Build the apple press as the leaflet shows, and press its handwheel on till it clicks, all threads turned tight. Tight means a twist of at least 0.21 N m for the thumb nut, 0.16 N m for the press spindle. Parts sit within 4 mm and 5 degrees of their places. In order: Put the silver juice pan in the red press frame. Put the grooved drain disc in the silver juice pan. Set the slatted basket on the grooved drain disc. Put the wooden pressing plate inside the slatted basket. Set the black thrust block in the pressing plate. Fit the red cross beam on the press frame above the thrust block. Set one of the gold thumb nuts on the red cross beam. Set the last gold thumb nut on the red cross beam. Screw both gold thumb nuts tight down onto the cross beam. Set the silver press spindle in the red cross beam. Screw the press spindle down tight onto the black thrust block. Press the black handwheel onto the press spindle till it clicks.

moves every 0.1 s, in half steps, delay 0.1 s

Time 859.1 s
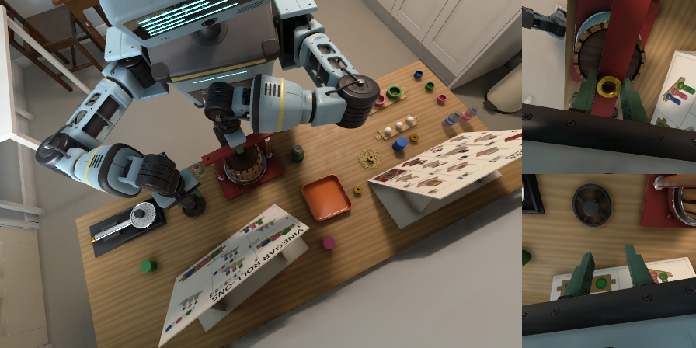C569 R431673298500600499578501563043e359633319 L468666338501600500543500410032e544621341

hold
L502496499502500499500
L502500499
L500504500
L500506500
L500508500
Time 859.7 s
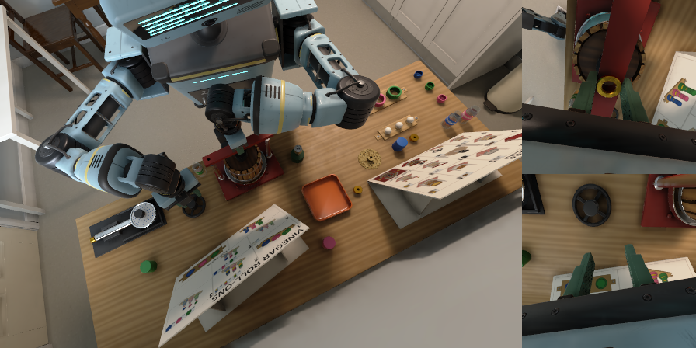C569 R431673298500600499578501563043e359633319 L468667338501600501543500410032e544621341

L500510500
L500508500
L500506500
L500506500
L502506499
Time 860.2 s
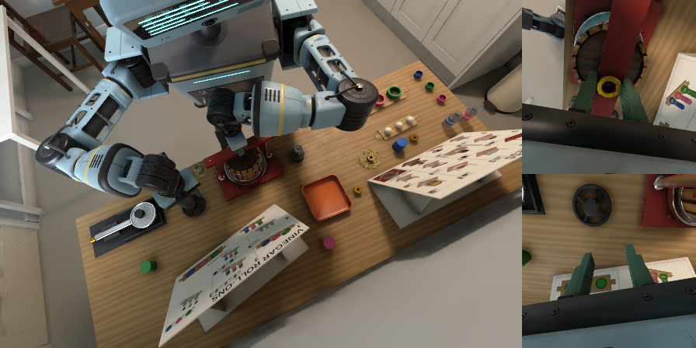C569 R431673298500600499578501563043e359633319 L468671338501600501543500410032e544624340

L502508499
L502508499
L500508500
L500508500
L500508500
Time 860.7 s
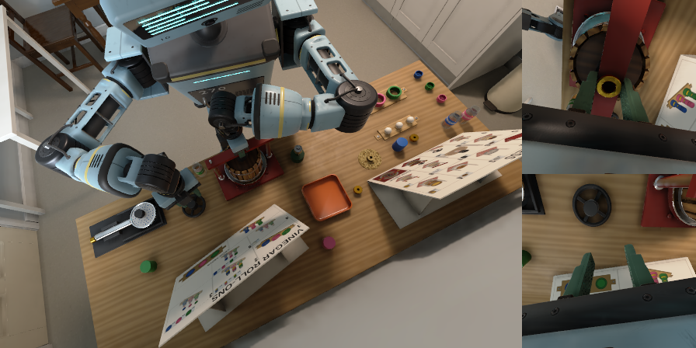C569 R431673298500600499578501563043e359633319 L468674338501600501543500410032e544626340

L500508500
hold
hold
L499496498500500500500
hold
hold
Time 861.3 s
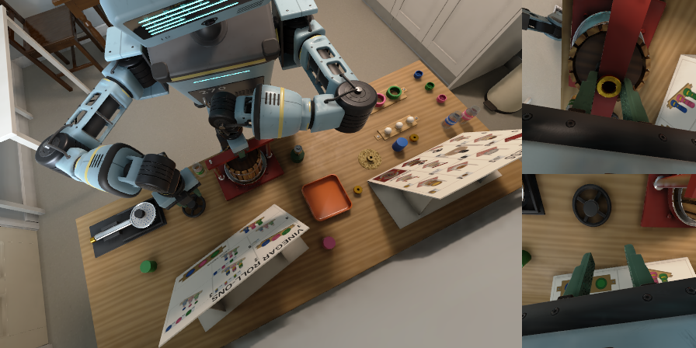C569 R431673298500600499578501563043e359633319 L468674338501600500543500410032e544626340

hold
L500496500
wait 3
L500500500500500500515
hold
hold
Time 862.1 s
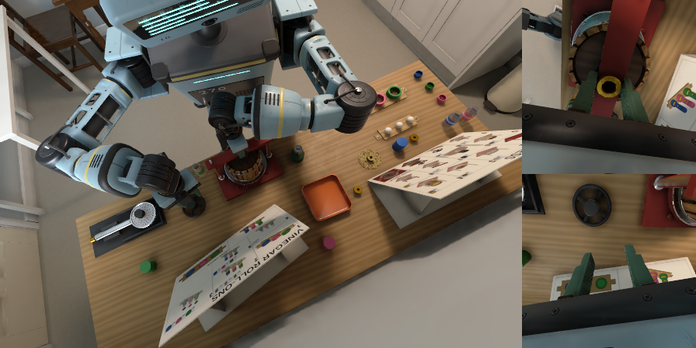C569 R431673298500600499578501563043e359632319 L468674338501600500543500410046e544626340

hold
hold
L500484500
L503462501
L516444502
L535432505502500499500
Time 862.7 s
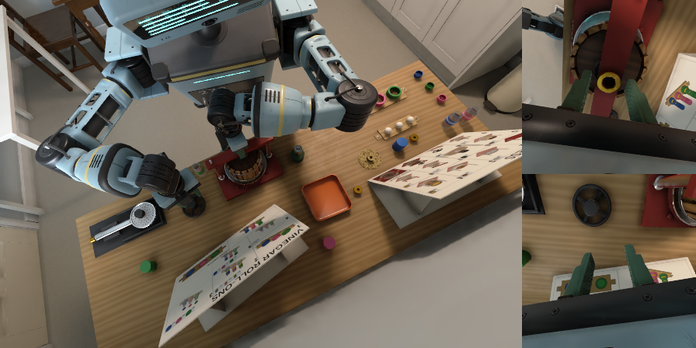C569 R431673298500600499578501563043e359633319 L468670338501600500543500410047e544624340

L562450509502496499500
L594482514500488500500
L615506518500480500500e609510562
L624518519500478500500
L624522519500476500500
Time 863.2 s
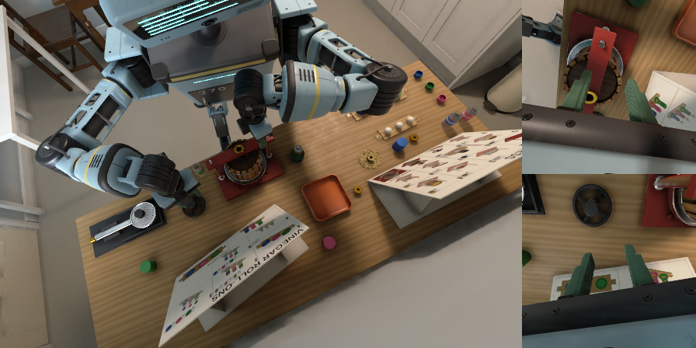C569 R431673298500600499578501563043e359633319 L492661342501600500552500415047e570622355

L624522519500476500500
L626522518499476498500
L624522519501476497500e578524617
L627524520502476499500e568520630
L624524519500476500500
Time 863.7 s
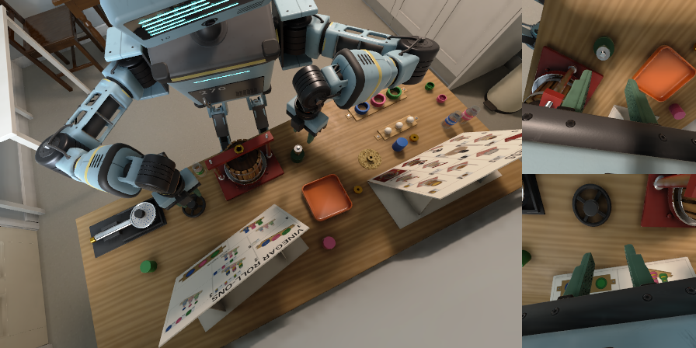C569 R431673298500600499578501563043e359633319 L523667347501600500569500428047e590629380

L626522518499476498500
L626522518499476498500
L626524518499476498500
L626522518499476498500
L626522518499476498500
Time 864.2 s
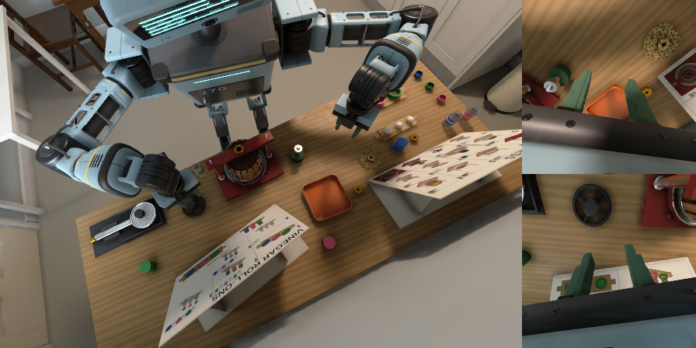C569 R431673298500600499578501563043e359633319 L558674352500600500584500445047e600634414

L624522519499476498500
L624522519500476500500
L626524518500476500500
L626524518499476498500
L624522519499476498500
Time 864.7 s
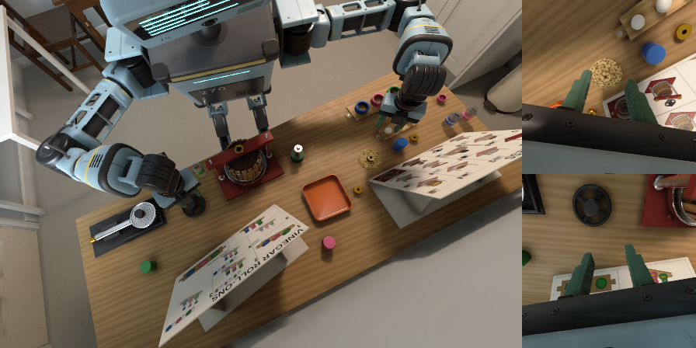C569 R431673298500600499578501563043e359633319 L593680357500600500594500466047e599634433

L623524517499476498500
L619528517499478498500
L596544513499486498500
L566560508499494498500
L536560503
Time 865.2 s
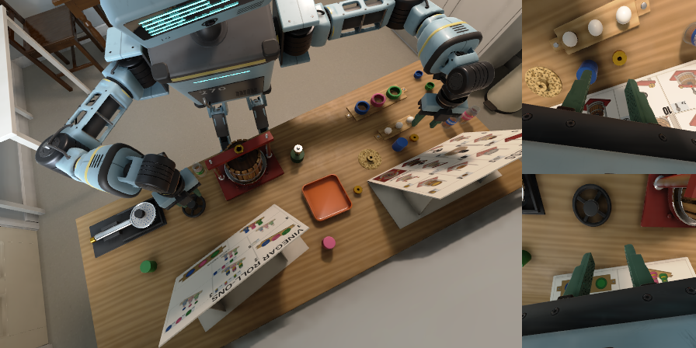C569 R431673298500600499578501563043e359633319 L626690363500600500599500485047e599634434

L513548499
L501528497
L499510498
hold
hold
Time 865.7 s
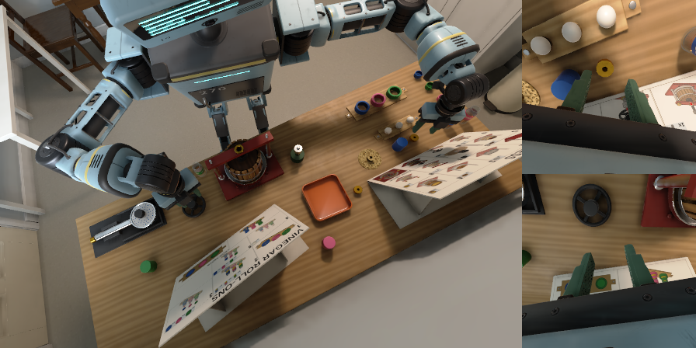C569 R431673298500600499578501563043e359633319 L629698363500600500599500486047e599635433

L492520497500500500495
L488540496
L490548497
L497546499
L500538500
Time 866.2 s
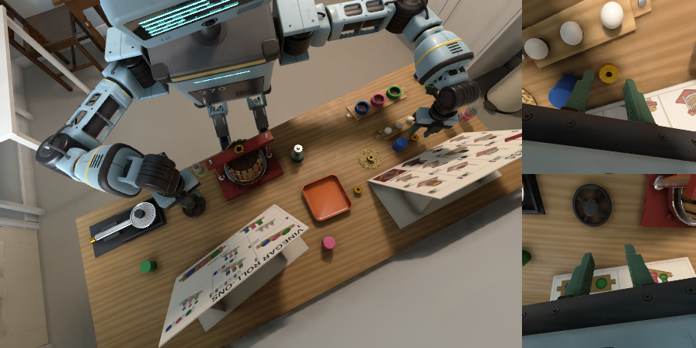C569 R431673298500600499578501563043e359633319 L628707362500600500599500486042e599636432

L500528500
hold
L500504500
hold
hold
L500500500502500499460
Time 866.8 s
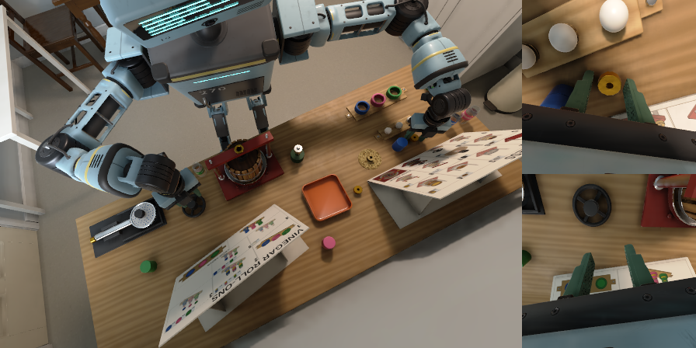C569 R431673298500600499578501563043e359633319 L628712362500600500599500486042e599636431

L500500500502500499460
L500500500500500500460
hold
hold
hold
L500500500500500500467
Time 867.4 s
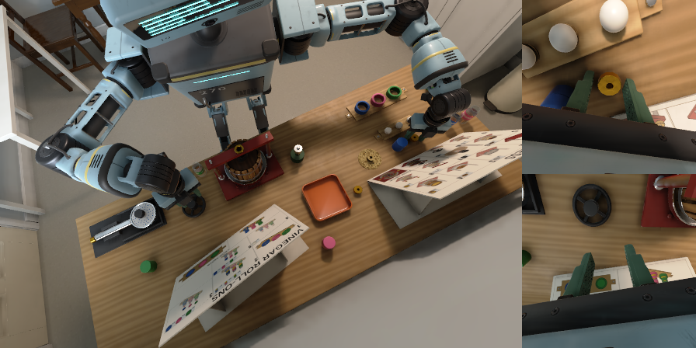C569 R431673298500600499578501563043e359633319 L628712362501600500599499486033e599636431

hold
R493500488500504500500 L500486500
R479498465500514500500 L499462498
R467498444500522500500 L497440499
R460498432500526500500 L493430499
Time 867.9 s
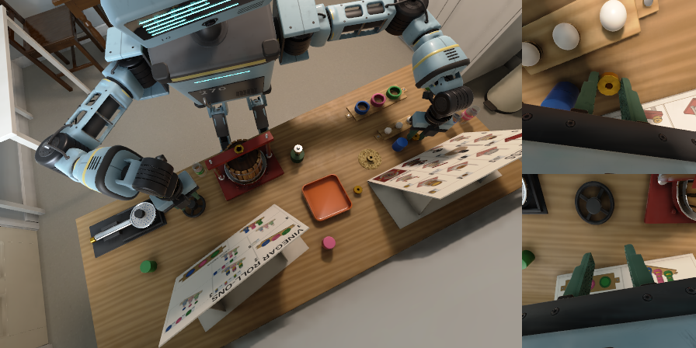C569 R429673294500600499580501559043e358633319 L628708362501600500599499486029e599636432

R461498436500526500500 L486430497
R472498453500520500500 L475432493
R484498472498512501500 L461440490
L450450488
L431458485501498502500
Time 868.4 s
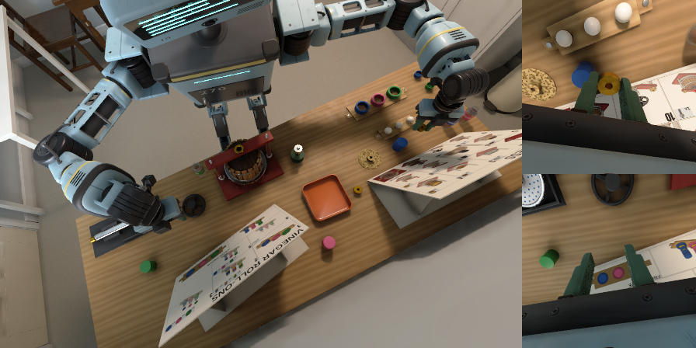C569 R420672280499600499591501542043e357633320 L620688361501600500599499486029e598634434

L407468479499496503500
L388476474
L380480475501496502500
L377482472501496502500
L377484472501496502500
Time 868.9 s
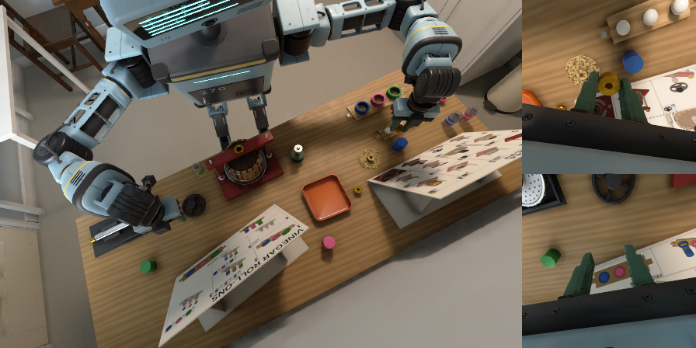C569 R420672280499600499591501542043e357633320 L596681356501600500599499488029e599634432

L377484472501496502500
Re498500501 L375484473501496502500e504508425
L375484473501496502500e501502411
L377482472501496502500e495504403
L377482474501496502500
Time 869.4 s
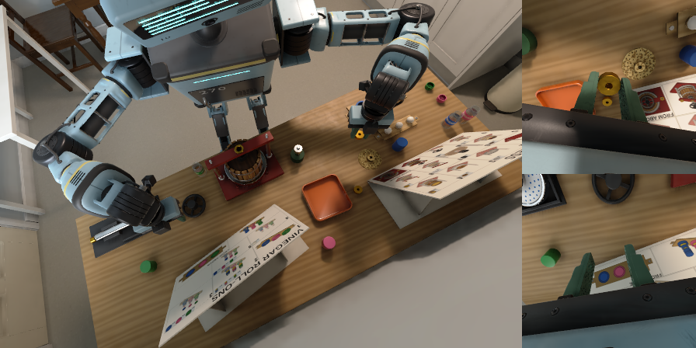C569 R420672280499600499591501542043e357633320 L559676348501600501600499493029e599636407

L375482475499496503500
L377484474500496500500
L375484473500496500500
L377484472501496502500
L377482474501496502500e430466392
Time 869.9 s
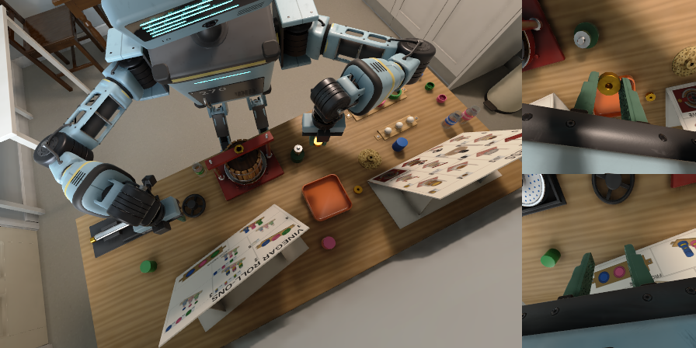C569 R420672280499600499591501542043e357633320 L524671340501600500600499496029e587636373

L380482475500496500500e422454402
R500500500 L377482474498496501500e410464407
L377486474499496503500e398474414
L377484474501496502500
L377482474500496500500
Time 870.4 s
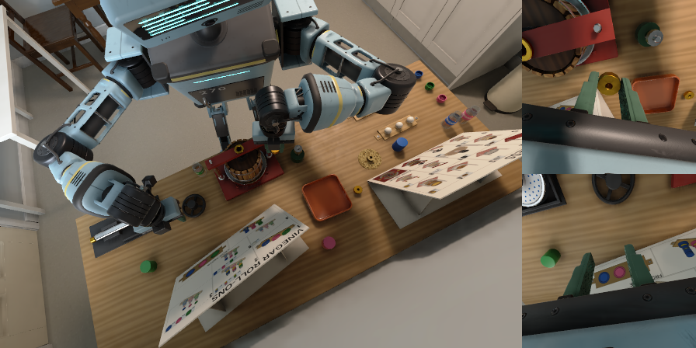C569 R420672280499600499591501542043e357633320 L494667334501600500600499500029e567628352

L377482472498496501500
L379482473498496501500
L384484474498496501500
L396486477498496501500
L414490481e418482490
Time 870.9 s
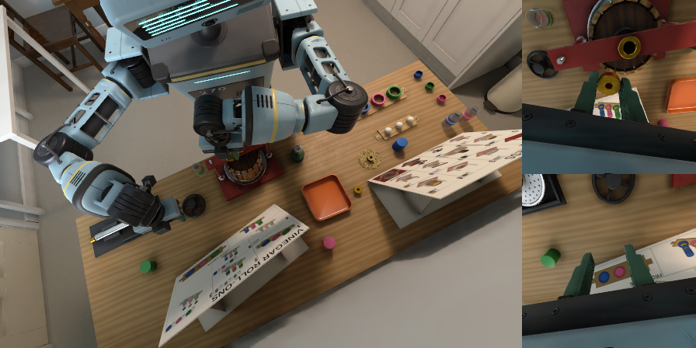C569 R420672280499600499591501542043e357633320 L461662327501600501600499504029e535622338

L442502485
L468516491
L488518496
hold
L502502499
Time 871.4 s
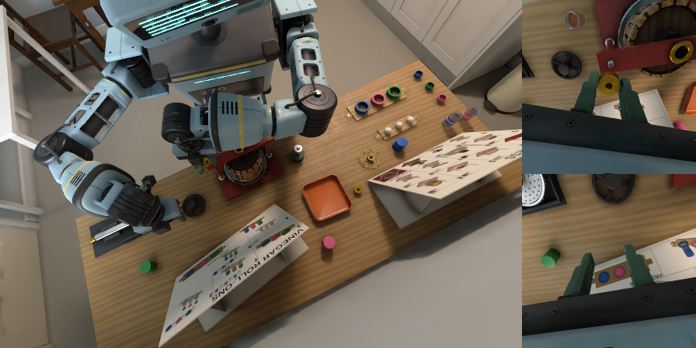C569 R420672280499600499591501542043e357633320 L446664324501600500600499505029e520622336

hold
hold
hold
L499504509
L499506518
L499506518
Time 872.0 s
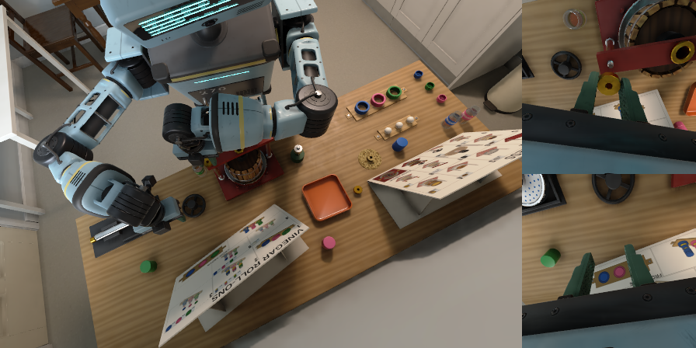C569 R420672280499600499591501542043e357633320 L446665325501600500600499505029e521622336

L497504514
L499502509
hold
L500500500
hold
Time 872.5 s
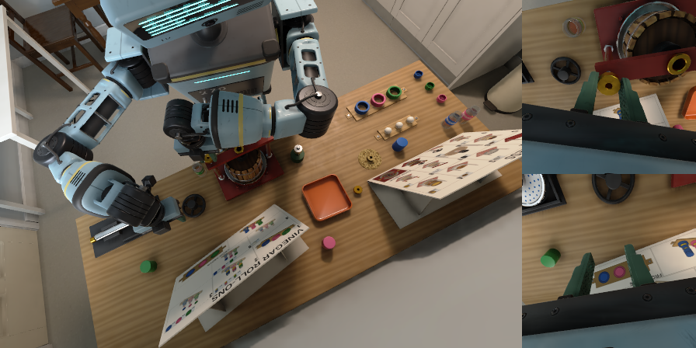C569 R420672280499600499591501542043e357633320 L446666328501600500600499505029e521622336

hold
L498502501
L497506503
L499506503
L499504498
L501506497
L501506497
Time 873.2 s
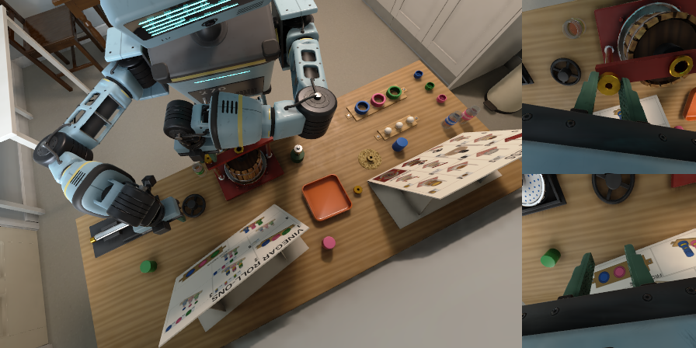C569 R420672280499600499591501542043e357633320 L445667328501600500600499505029e521623336

L501508497
L500510500
L500510500
L500508500
hold
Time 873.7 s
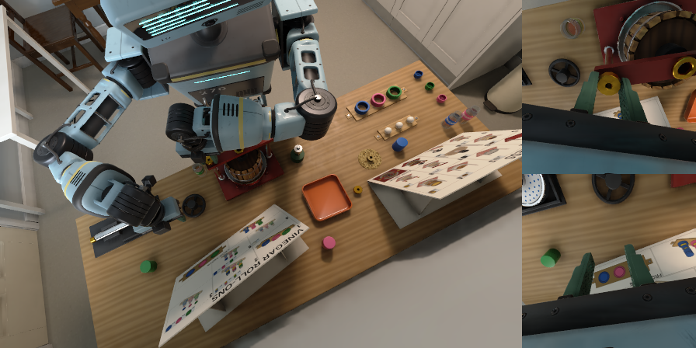C569 R420672280499600499591501542043e357633320 L446669328500600500600500505029e521624336

hold
L500500500
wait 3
L500500500500500500513
hold
hold
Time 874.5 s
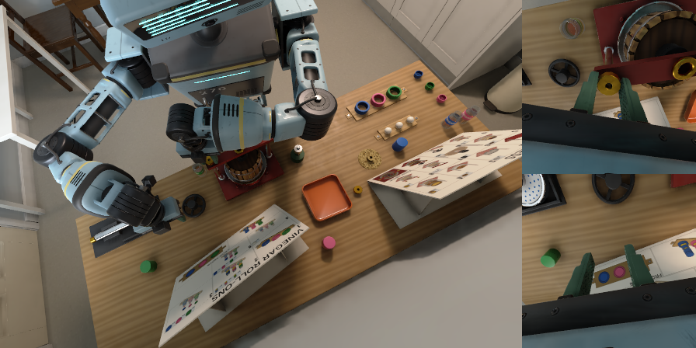C569 R420672280499600499591501542043e357633320 L446669328501600500600499505042e521625336

hold
L500492500
L500474500
L510464498500498500500
L533472495500494500500
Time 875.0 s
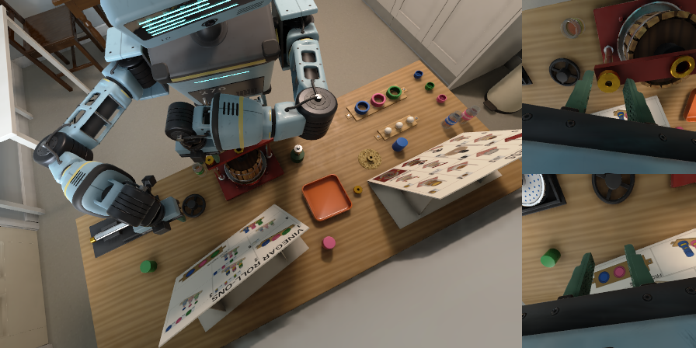C569 R420672280499600499591501542043e357633320 L446666328501600500600499505042e522622336

L560488493500486500500
L590502487501476502500
L612510485501468502500
L623512485500466500500e612510532
L623512485500466500500e607508541
